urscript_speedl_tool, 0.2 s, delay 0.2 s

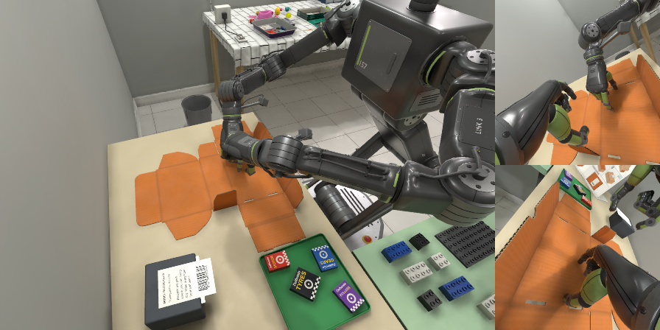R -28 619 609, -1 100 0, 8 0 -100, 48, tips 16 3 124, 15 89 124, 6 44 74, -10 40 66, -21 39 59. L -22 500 491, -22 94 25, 63 34 -70, 42, tips 15 -8 117, 15 -86 118, 6 -44 74, -10 -40 66, -22 -39 60. Base. Camera 1415, 0 73 69, 100 -1 0

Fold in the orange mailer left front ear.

speedl(in_tool([0.000, 0.000, 0.000, 0.00, 0.00, 0.00]), a=5) # right
rq_move(167) # right
set_thumb([0.000, 0.000, 0.000]) # right
set_index([0.000, 0.000, 0.000]) # right
set_middle([0.000, 0.000, 0.000]) # right
set_ring([0.000, 0.000, 0.000]) # right
set_little([0.000, 0.000, 0.000]) # right
speedl(in_tool([0.144, 0.163, -0.060, -0.01, -0.06, -0.16]), a=5) # left
rq_move(143) # left
set_thumb([0.000, 0.000, 0.000]) # left
set_index([0.000, 0.000, 0.000]) # left
set_middle([0.000, 0.000, 0.000]) # left
set_ring([0.000, 0.000, 0.000]) # left
set_little([0.000, 0.000, 0.000]) # left
set_base([0.000, 0.000, 0.00])
